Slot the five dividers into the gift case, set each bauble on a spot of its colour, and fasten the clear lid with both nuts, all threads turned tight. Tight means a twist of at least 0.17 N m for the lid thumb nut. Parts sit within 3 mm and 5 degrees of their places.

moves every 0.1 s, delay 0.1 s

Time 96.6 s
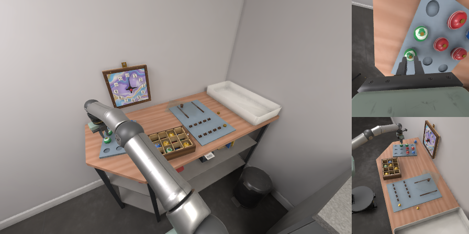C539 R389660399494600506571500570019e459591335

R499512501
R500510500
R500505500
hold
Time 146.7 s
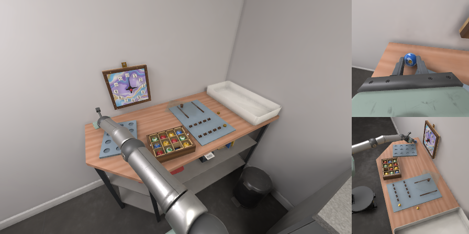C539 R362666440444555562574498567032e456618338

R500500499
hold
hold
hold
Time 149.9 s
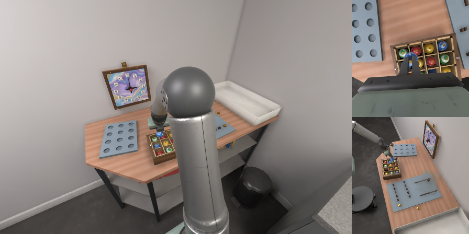C539 R484643391492593535597500523008e508531303

R546504481493506498500
R541507483493506499500
R529510488495504499500
R517511493497502499500
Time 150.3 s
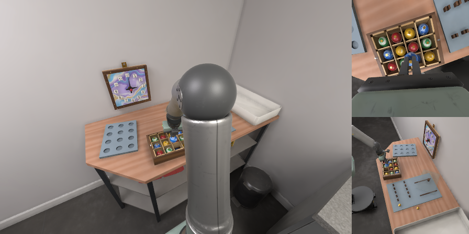C539 R500645384495596527599500516008e514530300

R507507497
hold
hold
hold
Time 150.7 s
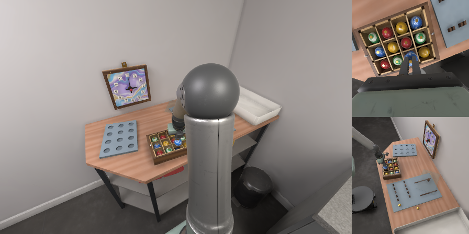C539 R503648383496597525599500515008e514530301

R500508501496500501500
R499517501493500502500
R500525502494500502500
R500527500
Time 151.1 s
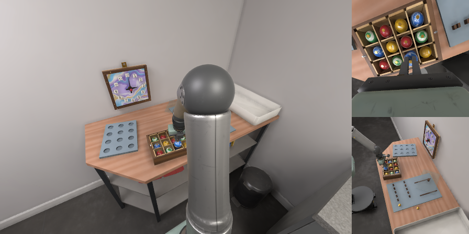C539 R503654383494598518599503515008e514533308

R500523500
R499516500
R500508500
R500502500500500500511
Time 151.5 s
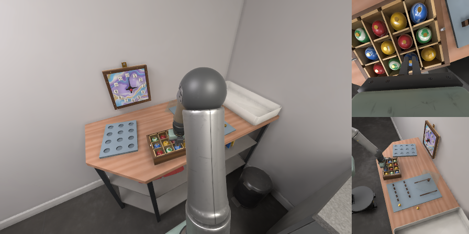C539 R503662383494598518599504515011e514536313

hold
hold
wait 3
R500492501
R501485503
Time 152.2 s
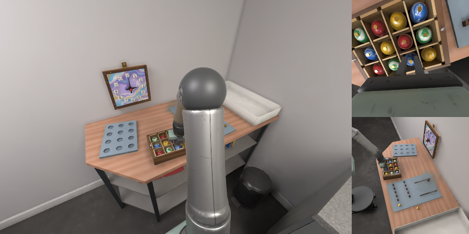C539 R503661383494598518599504515019e514535313

R502484513502501500500
R503487527503501500500
R504490541505501500500
R505494549506502501500
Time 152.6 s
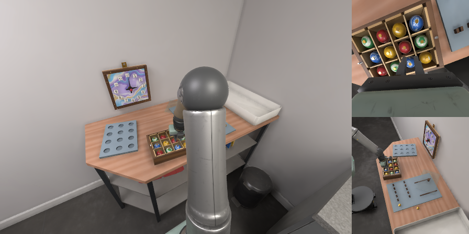C539 R504655392494598521599503514019e514536314

R505497553507502501500
R506499554508502500500
R506499554508502500500
R506499554507502500527
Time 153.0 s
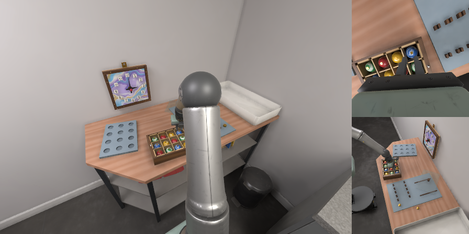C539 R506653418494594533599502511019e514544326

R506500554507502500500
R506500554508502500500
R506499555508502500500
R506499554507502500500
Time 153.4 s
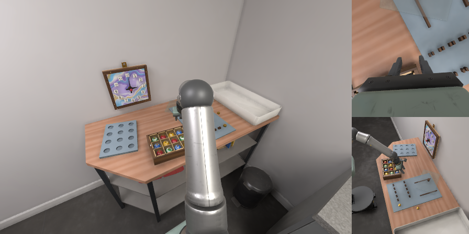C539 R509653442495591542600501508046e514556338

R506499554508502500500
R507499554508502500500
R506501554508502500500
R506505553507502500500
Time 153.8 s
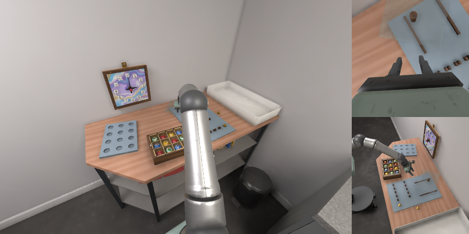C539 R512653463497586551600501505046e515572350

R505512548507502499500
R505518541506501499500
R503523527504501500500
R502524514
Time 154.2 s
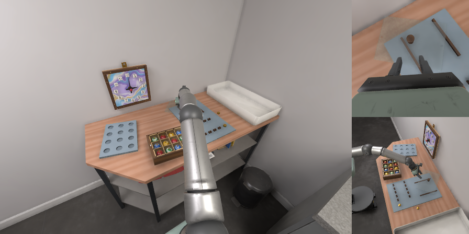C539 R514659482498582558600500503046e516596360

R500518505502500500500
R500513501
R500506500
hold
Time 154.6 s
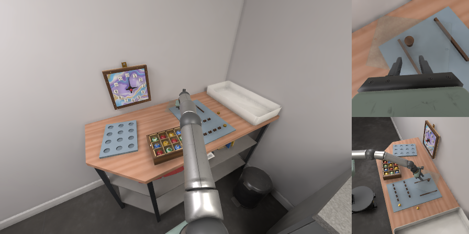C539 R514666484499581559600500503046e516600361

R500500500
hold
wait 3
R500505500
R500510500
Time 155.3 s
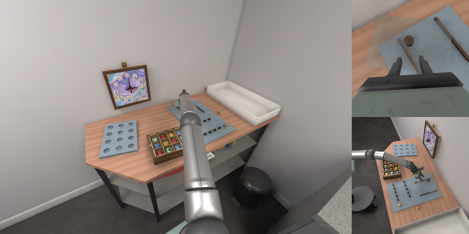C539 R514666484499581559600500503046e516600361

R501512499
R502509498
R504505493
R507503486
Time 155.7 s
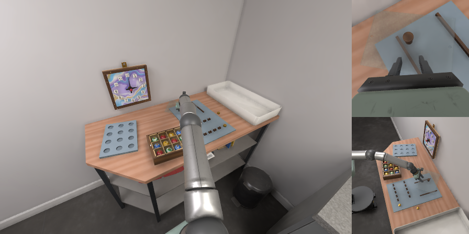C539 R515670483498580560600500503046e516599361

R510503482
R510503481
R510503480
R510503480
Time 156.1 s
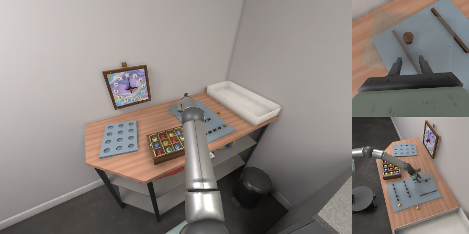C539 R518670476498580560600500503046e518587357

R510503482
R508503485
R505503491
hold
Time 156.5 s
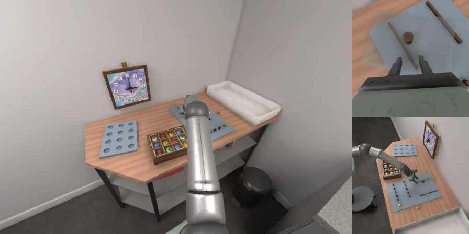C539 R522670470498580560600500503046e521580355

hold
R501495499
R501485501499501500500
R500477508500503500500
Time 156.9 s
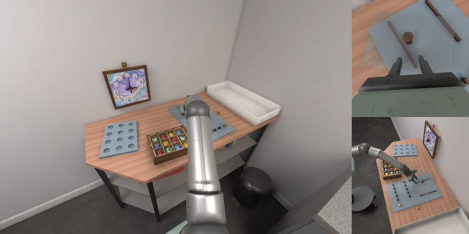C539 R522669469498581559600500503046e521579354

R499477517501506500500
R499484527501510500500
R499489533502512500500
R498494529502510500500
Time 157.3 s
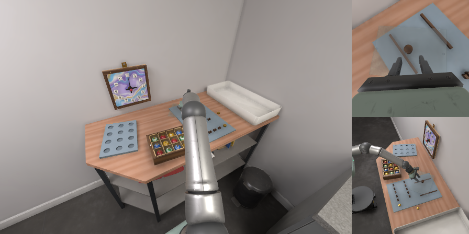C539 R522660478505580560600500491046e514588358

R498497520502507500500
R499499510501504500500
hold
hold
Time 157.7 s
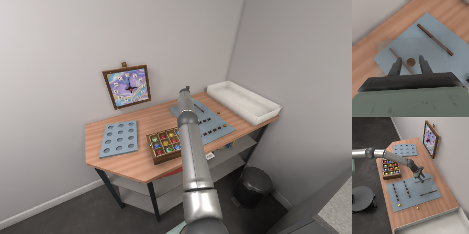C539 R521659485511579560598500482046e513599360

hold
hold
hold
hold
R501509501502504499500
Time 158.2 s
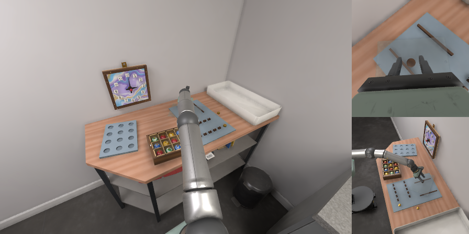C539 R521659485511579560598500482046e513598360

R501519501503508499500
R499522501502506499500
R501518500501503500500
R501510500501501500500
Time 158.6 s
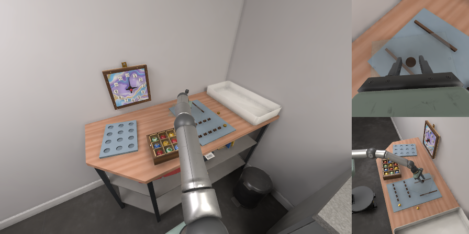C539 R522667486516577562597500474046e510603361

hold
R499500500
R500500500500500500460
R500500500500500500460
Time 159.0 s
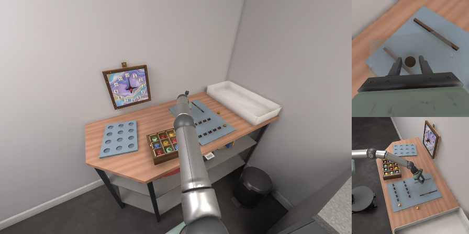C539 R522668486517577562597500474028e510603361

R500500500500500500465
hold
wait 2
R500490500
R499479499
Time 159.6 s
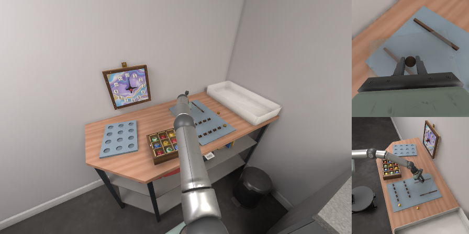C539 R522666485517577562597500474028e510602360

R498467494500499500500
R496462487500498500500
R492465477500496500500
R489473467500494500500
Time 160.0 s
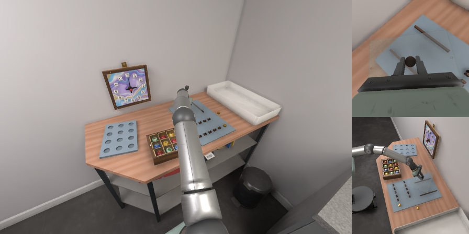C539 R519651478514577563598500479028e508585355

R486484458500493500500
R484491452500492500500
R483497450500491500500
R484499451499491500500
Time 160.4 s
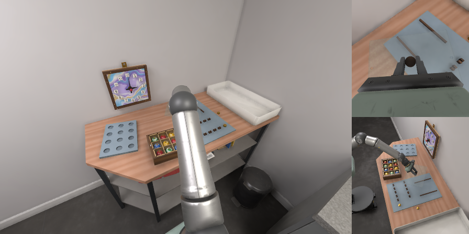C539 R512648457505576565600500491028e507561342

R485500451499491500500
R484500451499491500500
R484500451500491500500
R484500451500491500500
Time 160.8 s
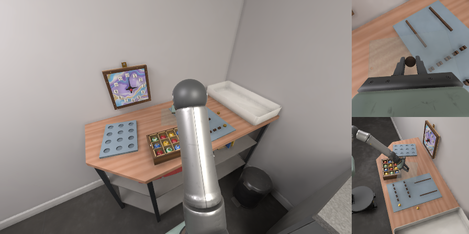C539 R505648435496576565600500506028e511547329

R484500451499491500500
R485500451499492500500
R484500451500492500500
R484500451500491500500
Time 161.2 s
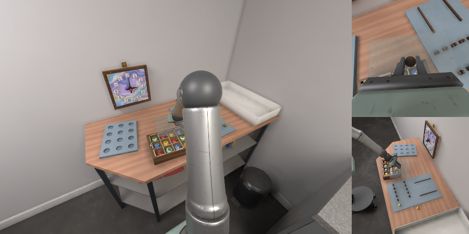C539 R497648414488576564598500519028e515538317

R485501452499491500500
R486502455499492500500
R488502464500494500500
R491503475500495500500
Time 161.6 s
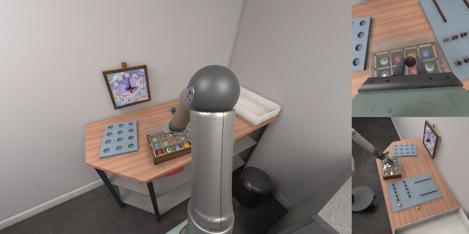C539 R492648397482576562596500529028e518532307

R495506487
R499507496
R500505500
hold
